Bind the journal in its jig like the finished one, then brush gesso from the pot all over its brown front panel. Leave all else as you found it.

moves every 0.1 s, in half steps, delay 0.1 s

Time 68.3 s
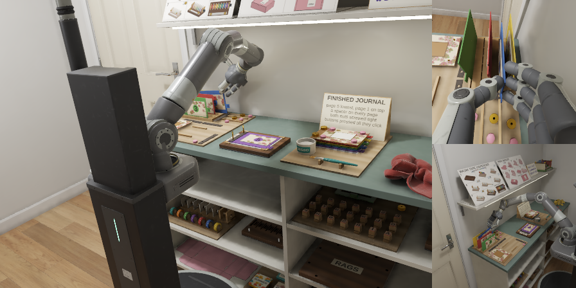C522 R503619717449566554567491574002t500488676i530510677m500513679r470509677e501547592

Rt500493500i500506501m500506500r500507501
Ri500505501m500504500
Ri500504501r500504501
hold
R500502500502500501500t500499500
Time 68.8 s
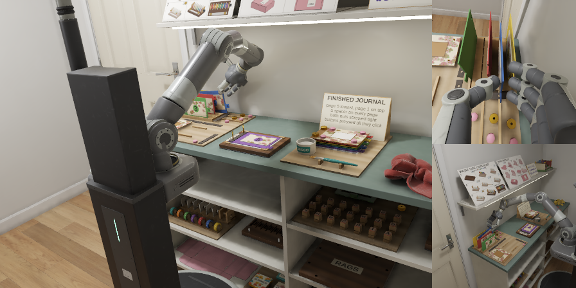C522 R503619717449566554567491574015t500481676i530517678m500518678r470517678e501547592

R501514498509502510500r500501500
R503530497517504519500i500501500
R508538496523506525500
R504540499526506528500
R500542500526506530500
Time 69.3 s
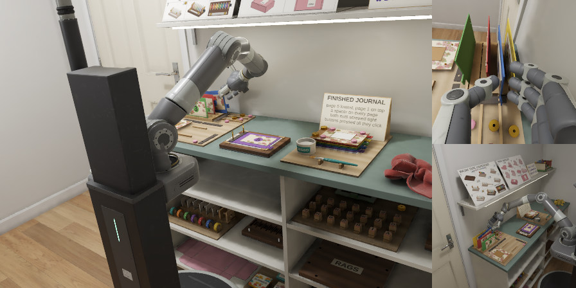C522 R503624717443553563570491571016t500480676i530518678m500519678r470518678e509552588

R497542501524504529500
R497536503523504525500
R499528504519504519500
R499516502511502512500
hold
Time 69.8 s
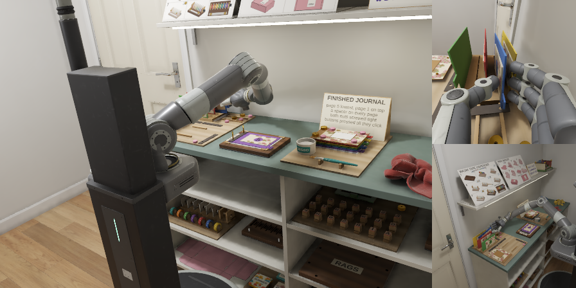C522 R502634718436524573574494567016t500480676i530518678m500519678r470518678e524572582

hold
R501500498
hold
hold
Rt500505500i500495500m500495500r500495500
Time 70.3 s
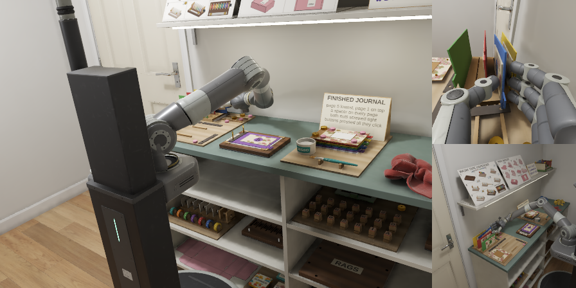C522 R502634718436521574575494566016t500480676i530518678m500519678r470518678e525574582

hold
Rm500495500r500495500
Rt500505500i500495500m500494500r500495500
Rt500505500i500495500m500495500r500495500
Rt500499500i500495500m500494500r500495500
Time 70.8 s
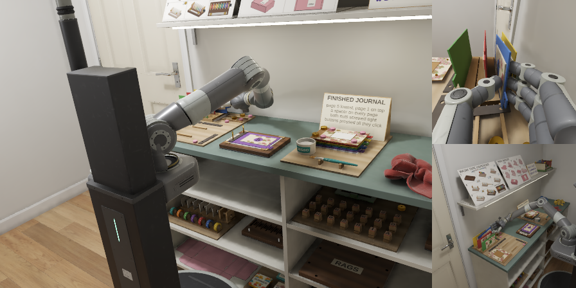C522 R502634718436521574575494566004t500485676i530513678m500512679r470512678e525574582

Rt500506498i500497499m500496499r500498499
Rt500519491i500492496m500491495r500492496
Rt500531483i500487493m500486492r500487493
Rt500533480i500484492m500483491r500484492
Rt500531482
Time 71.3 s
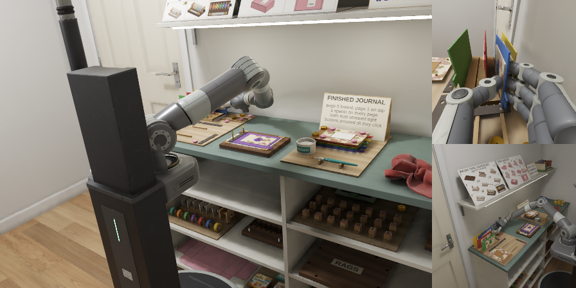C522 R502634718436521574575494566000t500487675i530511678m500510678r470509677e525574582

hold
Ri500483493
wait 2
R500484500
R503468499
R509460493
R518462485
R538470469
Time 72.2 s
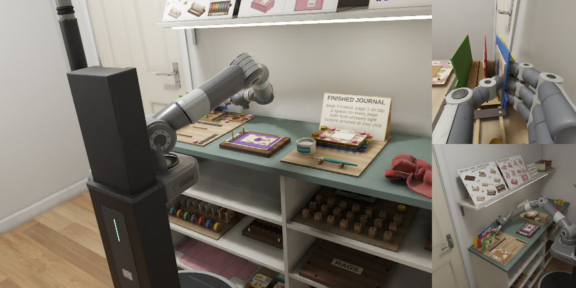C522 R503629717436521574575494566000t500487675i530511678m500510678r470509677e524570581

R561476451
R580478435
R586476428499500502500
R577480431497500503500
R563486435494500506500
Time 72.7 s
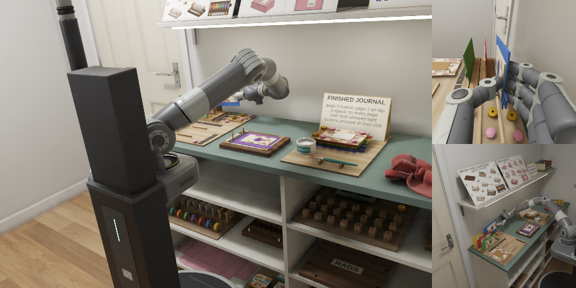C522 R521621703437521574575495566000t500487675i530511678m500510678r470509677e526565570

R542492440490500511500
R526494437485500518500
R520498418474500525500
R521500395465500532500
R522498383460500537500
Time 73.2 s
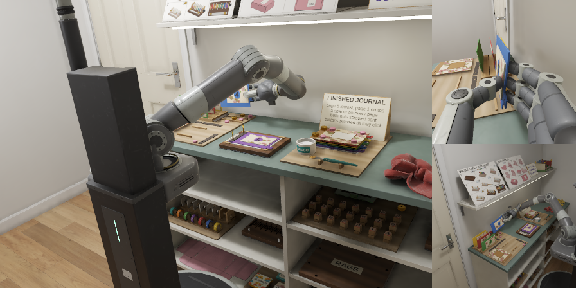C522 R532619684434523572575514564000t500487675i530511678m500510678r470509677e527561561

R521500378457502540500
R521500378457502540500e495482454
R524500377457500538500
R524500377455500537500
R521500378453502537500
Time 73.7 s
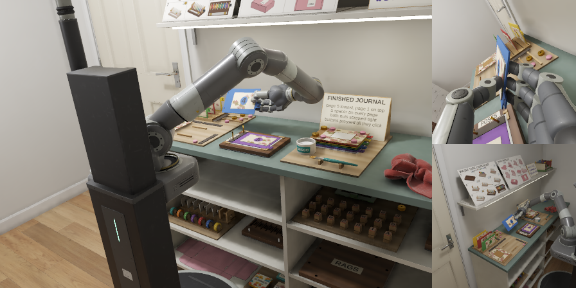C522 R539619650428526564563562546000t500487675i530511678m500510678r470509677e524553548

R520504382454502535500
R522506387457500534500
R519514403460500531500
R516522419464500525500
R512534436469500523500
